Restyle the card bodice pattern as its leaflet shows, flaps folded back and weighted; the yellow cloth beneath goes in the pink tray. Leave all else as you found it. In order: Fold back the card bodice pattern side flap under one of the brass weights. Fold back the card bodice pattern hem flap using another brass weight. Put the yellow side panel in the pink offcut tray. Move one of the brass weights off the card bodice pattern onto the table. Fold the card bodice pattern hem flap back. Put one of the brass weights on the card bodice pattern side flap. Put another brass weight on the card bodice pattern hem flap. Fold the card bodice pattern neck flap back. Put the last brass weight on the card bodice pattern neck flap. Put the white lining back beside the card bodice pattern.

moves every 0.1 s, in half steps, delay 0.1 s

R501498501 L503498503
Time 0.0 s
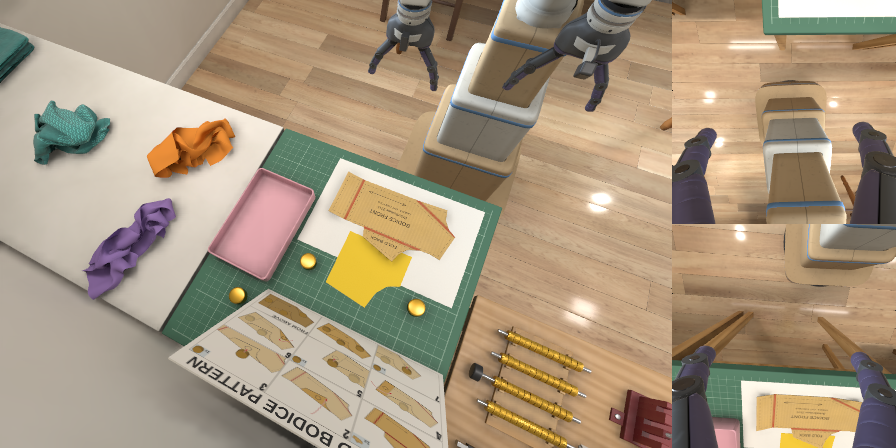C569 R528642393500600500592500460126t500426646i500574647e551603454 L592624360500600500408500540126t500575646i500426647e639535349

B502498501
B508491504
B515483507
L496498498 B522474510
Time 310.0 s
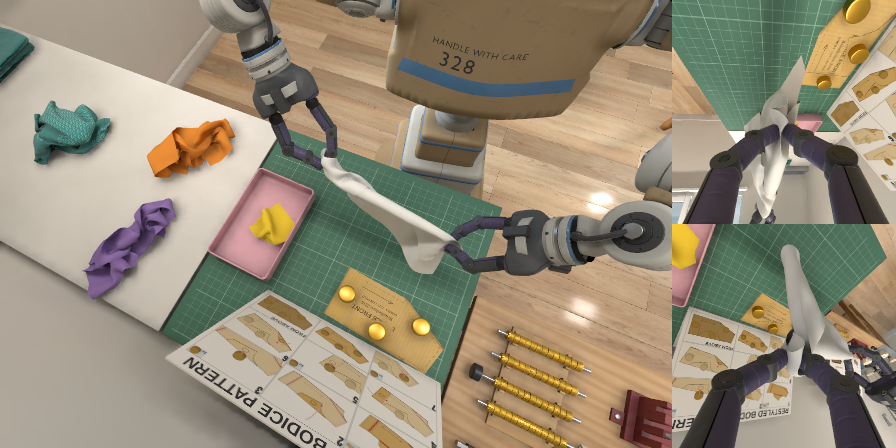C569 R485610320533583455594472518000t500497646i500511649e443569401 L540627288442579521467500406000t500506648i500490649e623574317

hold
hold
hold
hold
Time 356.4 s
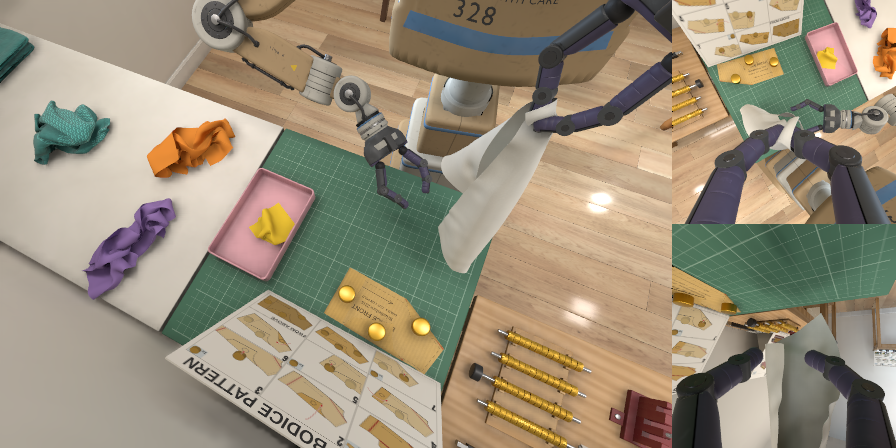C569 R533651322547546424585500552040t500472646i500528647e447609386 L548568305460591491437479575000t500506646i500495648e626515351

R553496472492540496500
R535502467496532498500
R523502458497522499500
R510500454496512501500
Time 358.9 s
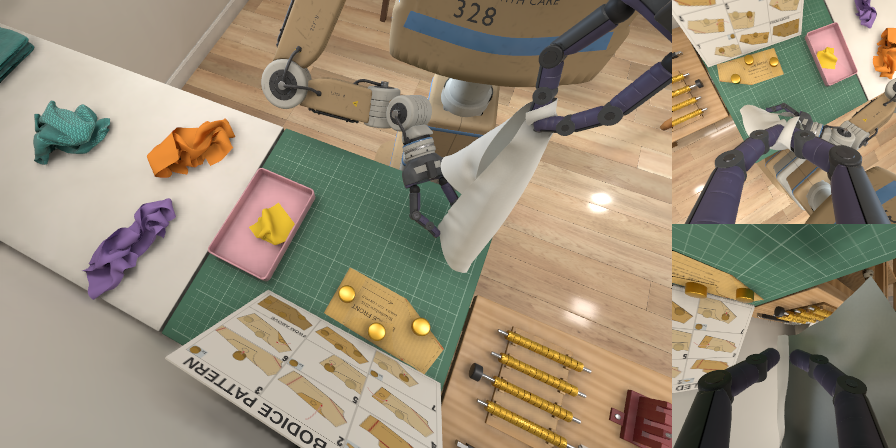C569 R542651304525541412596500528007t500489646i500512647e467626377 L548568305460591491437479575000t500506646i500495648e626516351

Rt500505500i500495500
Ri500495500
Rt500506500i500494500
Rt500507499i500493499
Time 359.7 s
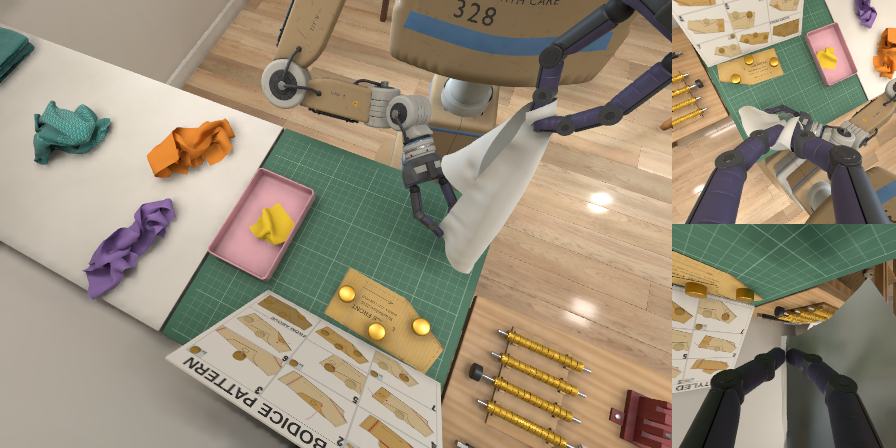C569 R542651304525541412596500528000t500495647i500508648e467626377 L548568305460591491437479575000t500506646i500495648e626516351

Rt500529482i500460472
R502498503
Ri500461473
hold
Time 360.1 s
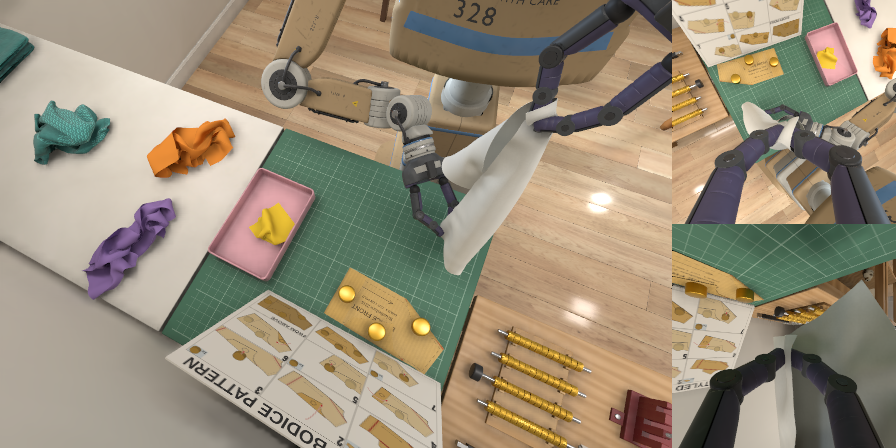C569 R542652304525541412596500528000t500495647i500507647e467626377 L548568305460591491437479575000t500506646i500495648e626516351

hold
hold
hold
hold
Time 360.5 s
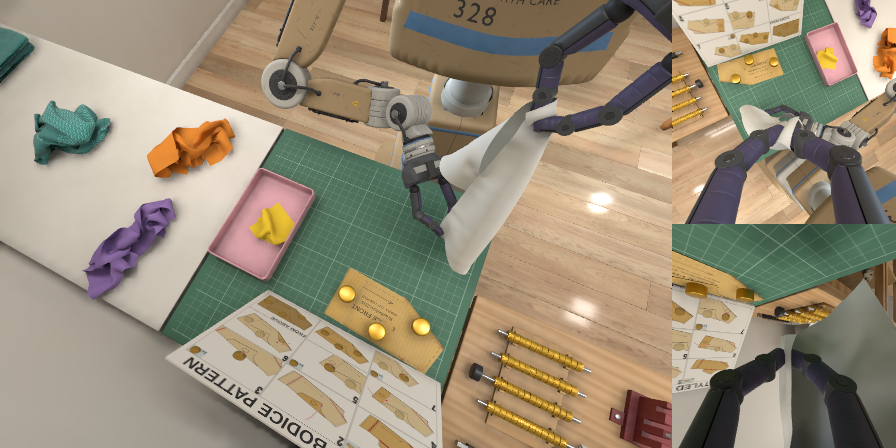C569 R541652304525541412596500528000t500495647i500507647e467626377 L548568305460591491437479575000t500506646i500495648e626516351

hold
hold
hold
hold
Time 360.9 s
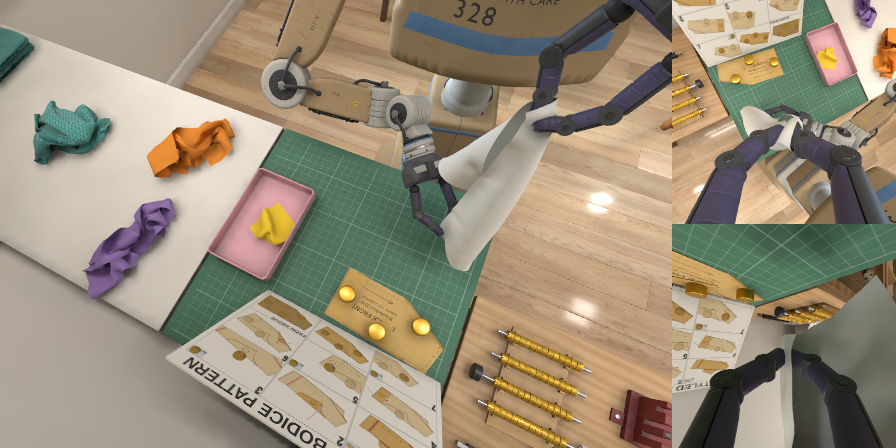C569 R541652304525541412596500528000t500495647i500507647e467626377 L548568305460591491437479575000t500506646i500495648e626516351

hold
hold
hold
hold
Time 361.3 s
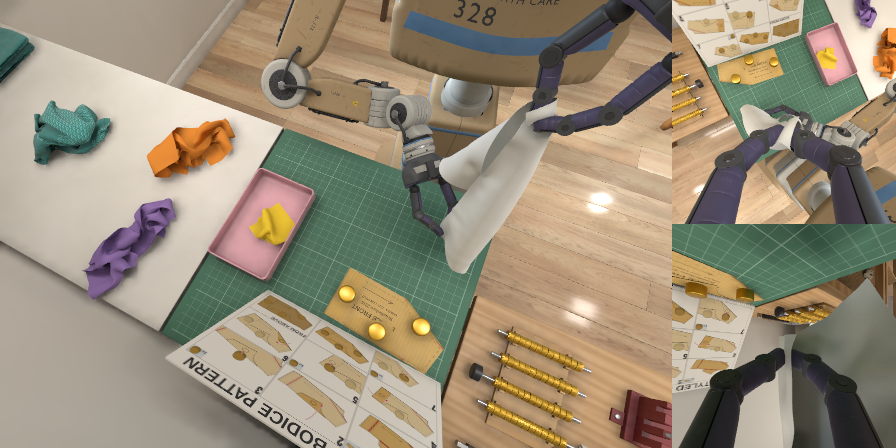C569 R541652304525541412596500528000t500495647i500507647e467626377 L548568305460591491437479575000t500506646i500495648e626516351

hold
hold
R493492512503494498500 L509496503499504498500e502504489
R483486521508486497500 L516496506499508498500e509504489
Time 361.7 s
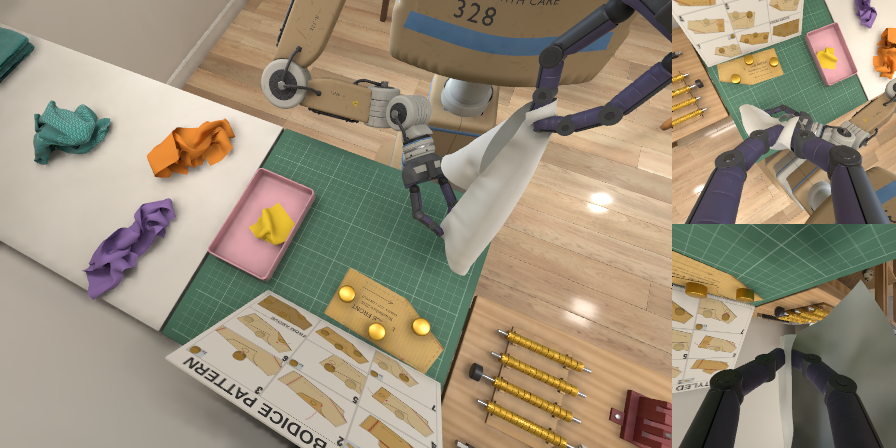C569 R541652304525541412596500528000t500495647i500507647e467626377 L548568305460591491437479575000t500506646i500495648e626516351

R472482531512482497500 L521498510499510498500e516500492
R468482536513480498500 L524500510499512498500e518500495
R468480538515476497500 L527498511497514499500
R466478542518474498500 L528500513497514499500
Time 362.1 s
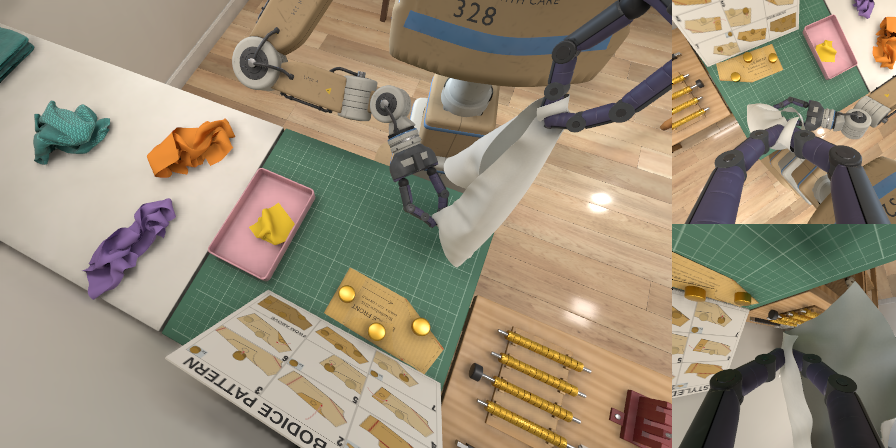C569 R537649309535545418592496538000t500495647i500507647e454615381 L552568306460592493442481579000t500506646i500495648e629515350

R460474544520474501500 L529502512497514499500
R458472545521472503500 L531506513499516498500e524504486
R456470546523470502500 L532510515499518498500e527508482
R457468548524470503500 L530514516499518498500e528508484
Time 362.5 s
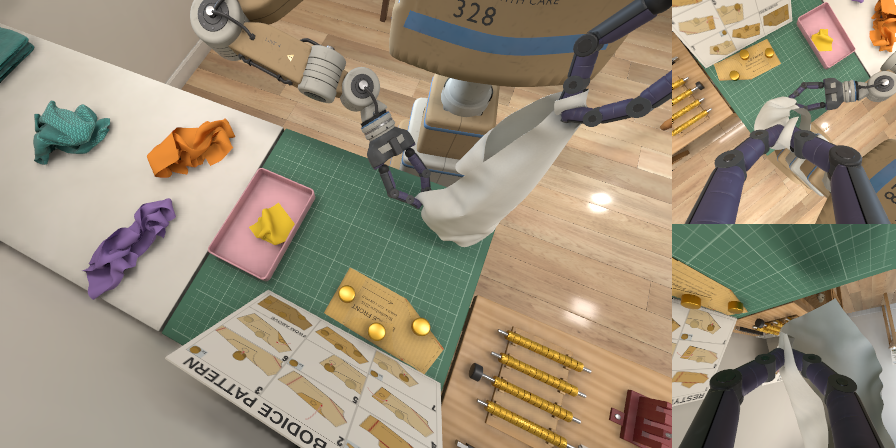C569 R529644318549554432584491553000t500495647i500507647e442597387 L557569308460592496450482585000t500506646i500495648e635515349

R459466549523470506500 L530516516497518499500e527506487
R459464549523468509500 L531520518497520499500
R461466550521470510500 L529524519497520499500
R461466550521470510500 L528528517499520498500
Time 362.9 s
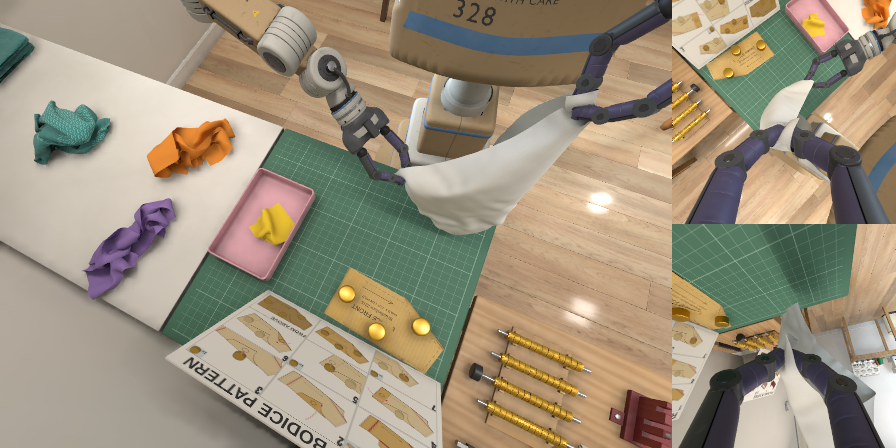C569 R519637330560566455570484569000t500495647i500507647e436582398 L563573312460592500464484592000t500506646i500495648e644516347

R463464549521468513500 L526534521499520498500e524514482
R465464548519468514500 L526538521497520499500e524516479
R467468548518468517500 L526542521497520499500e524514482
R470468549516468516500 L523546520497520499500
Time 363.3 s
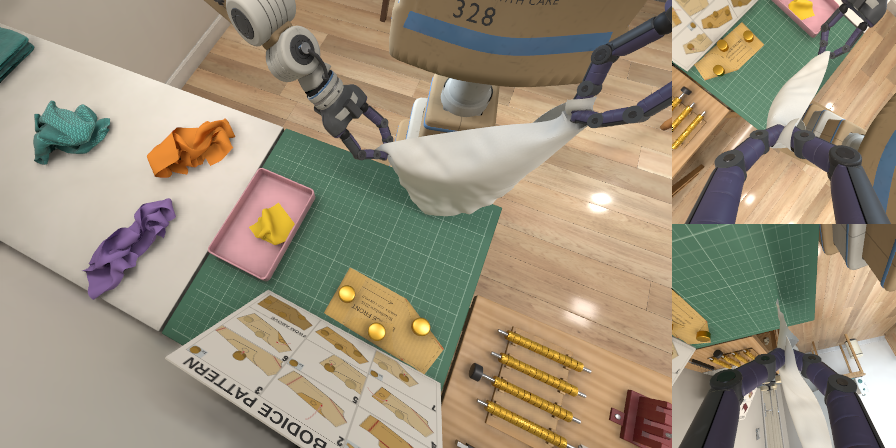C569 R512632339562575474558480579000t500495647i500507647e435577400 L568580315461592503475486596000t500506646i500495648e649518344

R474470547514470517500 L520550523497520499500
R475472546512472518500 L517550522497520499500
R478474543511472519500 L516552523497520499500
R480474542508472519500 L516554523497518499500
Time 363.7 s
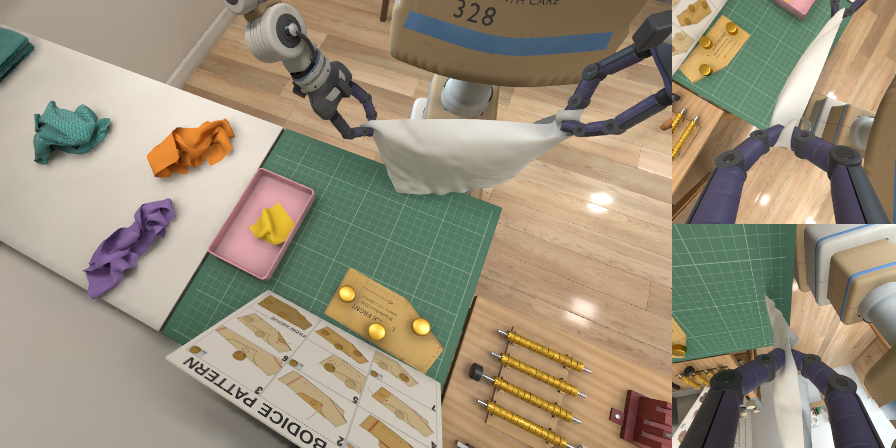C569 R505626350554584496541478588000t500495647i500507647e437569398 L572592320462592507491488599000t500506646i500495648e653521340

R482476541508474519500e513456484 L514556522497518499500
R483476540506476516500e513452494 L510554522497516499500
R486480536503482512500e508462504 L509552520498516501500
R487480535501490509500e503474515 L509552520498514501500
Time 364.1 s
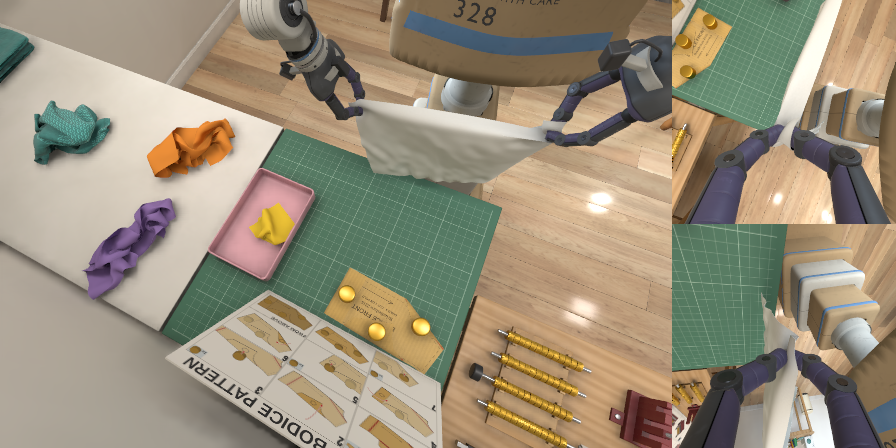C569 R501622358544590508528478594000t500496646i500507647e438561398 L574604325464593510504490599000t500506646i500495648e653524337

R490482531501496504500e498482523 L508548519498514501500
R493484529e498484526 L506542520497512499500
R493486526e500490522 L504538517497510499500
R494486523e499492520 L506532513497508499500
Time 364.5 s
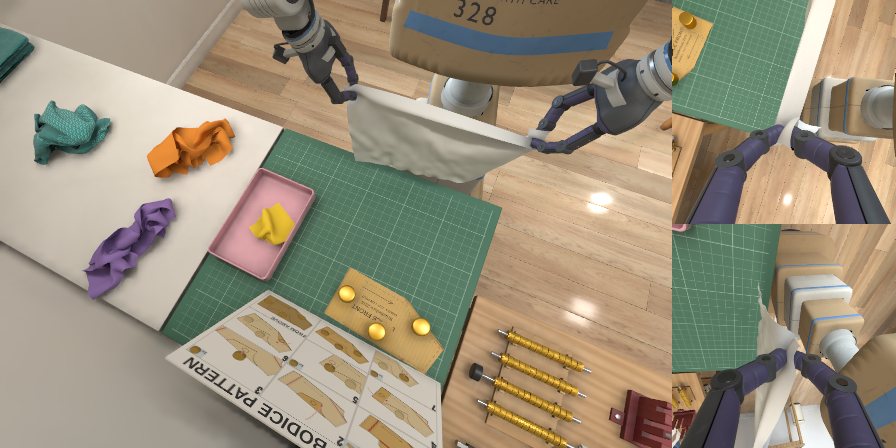C569 R499619364541591509526479594000t500496646i500507647e438558403 L574614329464593513513492599000t500506646i500495648e651527333

L507518507
L508506502500502500500
hold
hold
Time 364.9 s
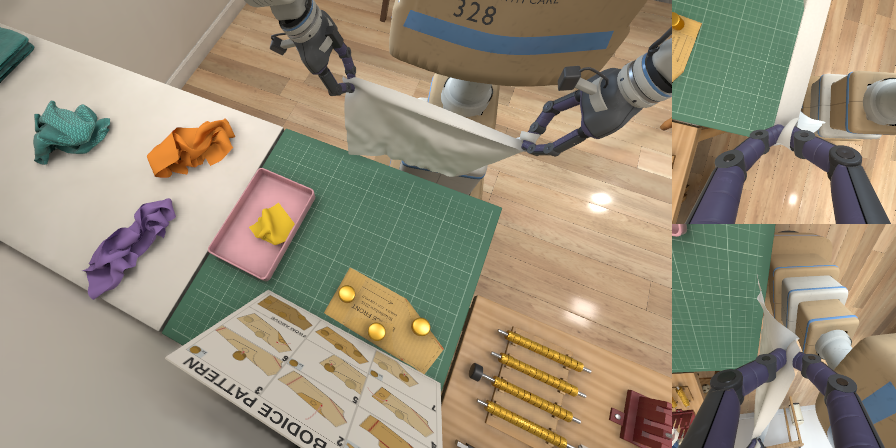C569 R498618366541591509526479594000t500496646i500507647e438557405 L574618330464592514517492598000t500506646i500495648e651528332

L506496498
hold
hold
hold
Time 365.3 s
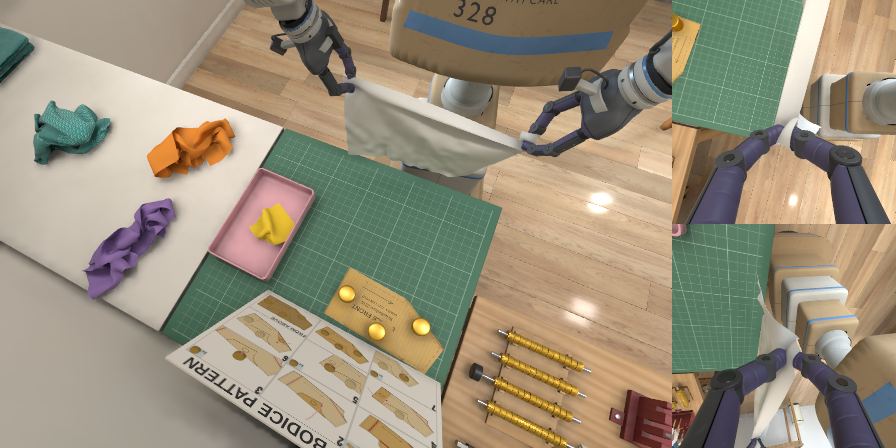C569 R498618366541591509526479594000t500496646i500507647e438557405 L574618330464592514517492598000t500506646i500495648e651528332

hold
hold
hold
hold
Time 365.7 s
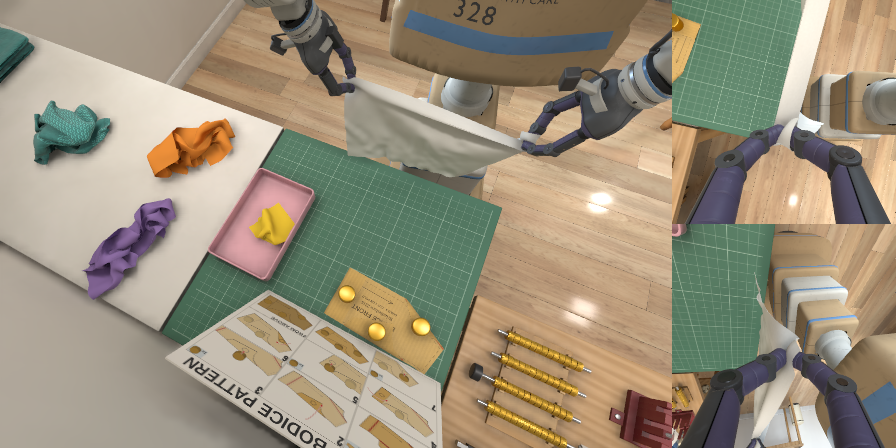C569 R498618366541591509526479594000t500496646i500507647e438557405 L574618330464592514517492598000t500506646i500495648e651528332

hold
hold
hold
hold
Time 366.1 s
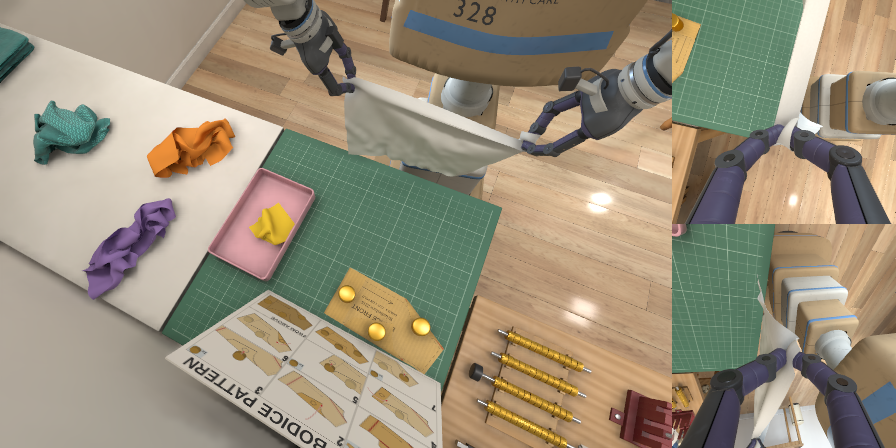C569 R498618366541591509526479594000t500496646i500507647e438557405 L574618330464592514517492598000t500506646i500495648e651528332

hold
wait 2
L506498498
R499504503 L505506497499498498500
R499512503 L503514498499496498500
